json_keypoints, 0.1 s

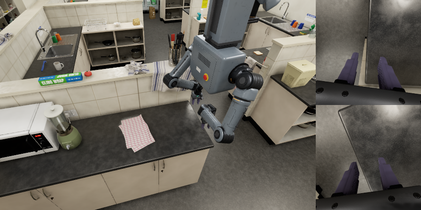R 34 -35 1008, 0 0 -100, -98 21 0, 42. L 103 268 1007, 0 0 -100, -98 22 0, 41. Base. Camera -655 -783 2139, 24 69 -68, 94 -33 0
{"right": {"points": [34.0, -34.6, 1128.3, 64.1, -41.1, 1008.3, 3.8, -27.9, 1008.3]}, "left": {"points": [103.0, 267.7, 1127.4, 72.7, 274.4, 1007.5, 132.3, 261.1, 1007.3]}, "base": [0.0, 0.0, 0.000]}

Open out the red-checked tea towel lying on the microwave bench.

{"right": {"points": [33.8, -34.8, 1128.3, 64.1, -41.3, 1008.4, 3.7, -28.1, 1008.3]}, "left": {"points": [102.8, 267.7, 1127.4, 72.6, 274.2, 1007.5, 132.3, 261.0, 1007.3]}, "base": [-64.1, 9.0, 0.013]}
